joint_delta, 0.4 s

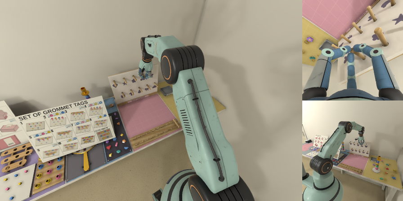R joints 7 42 60 3 59 -26, 687 -77 1077, 24 1 -97, 93 30 23, 10, tips 0 -13 146, 13 3 145, -13 2 144. Torso joints 310. Base. Head -25 47. Camera 42 176 1562, 62 -29 -73, -42 -91 0

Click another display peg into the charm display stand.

R501498502500500499507t500496501i502503500m497503500 B500500500
